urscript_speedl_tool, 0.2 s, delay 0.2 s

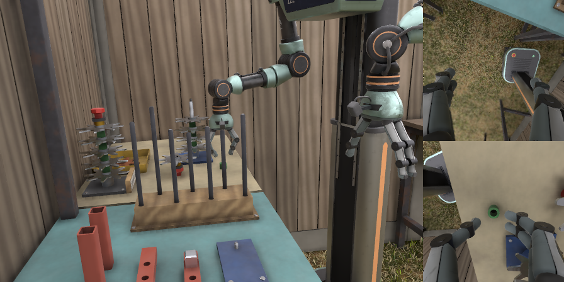R 23 355 1185, 0 100 0, -100 0 -8, 41, tips 0 -31 145, 12 27 146, -12 28 146. L 337 234 666, 0 100 0, -36 0 93, 126, tips 0 75 145, 12 -74 147, -12 -74 147. Base. Camera 422, -1 25 97, 100 5 0

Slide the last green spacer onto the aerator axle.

speedl(in_tool([-0.002, 0.003, 0.003, 0.00, 0.00, 0.00]), a=5) # right
rq_move(167) # right
set_thumb([0.000, 0.000, 0.000]) # right
set_index([0.000, 0.000, 0.000]) # right
set_middle([0.000, 0.000, 0.000]) # right
speedl(in_tool([0.000, 0.000, 0.000, 0.00, 0.00, 0.00]), a=5) # left
rq_move(0) # left
set_thumb([0.000, 0.000, 0.000]) # left
set_index([0.000, 0.000, 0.000]) # left
set_middle([0.000, 0.000, 0.000]) # left
set_base([0.000, 0.000, 0.00])
